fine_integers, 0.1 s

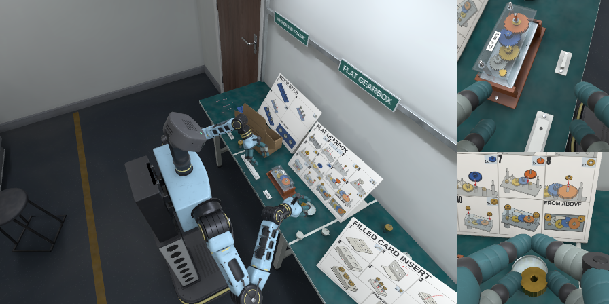R 501 -226 166, 88 14 -46, 16 -99 1, 0, tips 18 -8 131, 19 5 130, -19 18 131, -19 -17 131. L 452 99 150, 21 -61 -76, -95 -32 -1, 66, tips 19 41 131, 19 -41 131, -19 -41 131, -19 41 131. Base. Camera -24 -658 1259, 24 60 -76, 91 -42 -4
50118,-22614,16647,-26071,-2167,-15926,0,1833,-765,13069,1857,547,13028,-1857,1834,13119,-1857,-1684,13091,45227,9855,14954,21313,-15394,7929,6622,1857,4126,13100,1857,-4116,13113,-1857,-4113,13105,-1857,4093,13106,0,0,0

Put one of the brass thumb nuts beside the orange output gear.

51976,-17510,15173,-26326,-122,-16892,0,1834,-506,12922,1857,125,12841,-1857,1255,12961,-1857,-1149,12937,43444,18214,14725,22649,-12859,9297,6729,1857,4165,13093,1857,-4199,13112,-1857,-4195,13103,-1857,4164,13104,5,-4,1
